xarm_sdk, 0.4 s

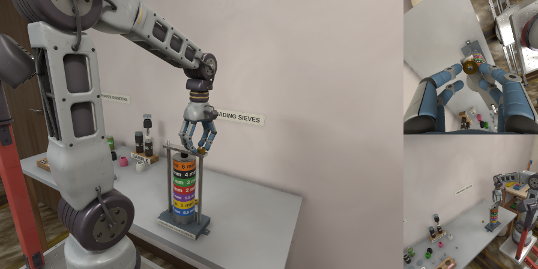R 614 -62 322, 0 1 -100, -90 43 0, 30, tips 19 -23 146, 18 23 147, -18 23 147, -18 -22 146. Base. Camera 6 -414 599, 83 46 -32, 49 -87 3
arm.set_servo_cartesian([613.7, -62.4, 321.8, 179.8, 0.3, -115.4])
arm.set_gripper_position(202)
arm.move_thumb(18.8, -22.8, 146.5)
arm.move_index(18.4, 23.1, 146.6)
arm.move_middle(-18.4, 23.0, 146.5)
arm.move_ring(-18.4, -22.5, 146.4)
base.move(0.0, 0.0, 0.0)

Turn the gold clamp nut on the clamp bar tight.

arm.set_servo_cartesian([613.1, -62.2, 322.1, 179.8, 0.1, -112.4])
arm.set_gripper_position(187)
arm.move_thumb(18.8, -22.6, 145.8)
arm.move_index(18.4, 21.1, 146.6)
arm.move_middle(-18.4, 21.0, 146.5)
arm.move_ring(-18.4, -21.5, 146.4)
base.move(0.0, 0.1, 0.0)
